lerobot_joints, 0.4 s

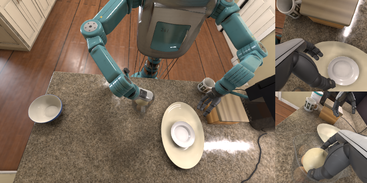R joints 79 37 -77 73 113 -73 -47, 506 -156 115, -20 4 -98, 18 98 0, 41, tips 16 8 124, 14 84 126, 6 44 63. L joints 82 28 -70 85 -107 93 22, 579 135 166, 64 -37 -67, 58 -33 74, 71, tips 15 -4 124, 21 -89 125, 4 -90 125. Torso joints 385. Camera 763 -258 708, -44 11 -89, 0 99 13
{"right_j1.pos": 79.2, "right_j2.pos": 37.4, "right_j3.pos": -76.9, "right_j4.pos": 72.9, "right_j5.pos": 112.6, "right_j6.pos": -72.6, "right_j7.pos": -47.3, "right_grip.pos": 43, "right_thumb_x.pos": 15.6, "right_thumb_y.pos": 7.8, "right_thumb_z.pos": 124.3, "right_index_x.pos": 14.5, "right_index_y.pos": 83.9, "right_index_z.pos": 125.6, "right_middle_x.pos": 6.4, "right_middle_y.pos": 44.5, "right_middle_z.pos": 62.9, "left_j1.pos": 81.7, "left_j2.pos": 28.4, "left_j3.pos": -69.7, "left_j4.pos": 84.6, "left_j5.pos": -106.8, "left_j6.pos": 92.7, "left_j7.pos": 22.3, "left_grip.pos": 74, "left_thumb_x.pos": 14.9, "left_thumb_y.pos": -3.7, "left_thumb_z.pos": 124.4, "left_index_x.pos": 21.3, "left_index_y.pos": -89.5, "left_index_z.pos": 125.0, "left_middle_x.pos": 4.1, "left_middle_y.pos": -89.6, "left_middle_z.pos": 125.0, "t1.pos": 384.6}

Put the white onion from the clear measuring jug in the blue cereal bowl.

{"right_j1.pos": 86.0, "right_j2.pos": 38.3, "right_j3.pos": -76.8, "right_j4.pos": 74.9, "right_j5.pos": 115.5, "right_j6.pos": -76.9, "right_j7.pos": -42.7, "right_grip.pos": 27, "right_thumb_x.pos": 16.6, "right_thumb_y.pos": 29.6, "right_thumb_z.pos": 122.3, "right_index_x.pos": 16.4, "right_index_y.pos": 62.6, "right_index_z.pos": 123.4, "right_middle_x.pos": 6.4, "right_middle_y.pos": 44.6, "right_middle_z.pos": 62.9, "left_j1.pos": 81.6, "left_j2.pos": 28.3, "left_j3.pos": -69.7, "left_j4.pos": 84.5, "left_j5.pos": -106.9, "left_j6.pos": 92.6, "left_j7.pos": 22.3, "left_grip.pos": 73, "left_thumb_x.pos": 15.0, "left_thumb_y.pos": -3.9, "left_thumb_z.pos": 124.4, "left_index_x.pos": 21.2, "left_index_y.pos": -89.7, "left_index_z.pos": 125.0, "left_middle_x.pos": 4.2, "left_middle_y.pos": -89.4, "left_middle_z.pos": 125.0, "t1.pos": 385.0}
